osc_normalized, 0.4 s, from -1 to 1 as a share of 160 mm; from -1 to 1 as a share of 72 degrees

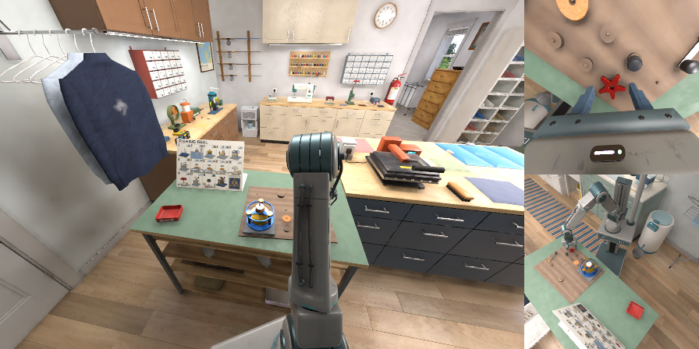R 437 -267 881, 0 1 -100, 38 -92 -1, 64. Base. Camera 23 123 1541, 78 -26 -57, -31 -95 0

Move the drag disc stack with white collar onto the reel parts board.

[0.174, 0.286, 0.312, 0.000, 0.000, 0.000, 0.06, 0.000, 0.000, 0.000]
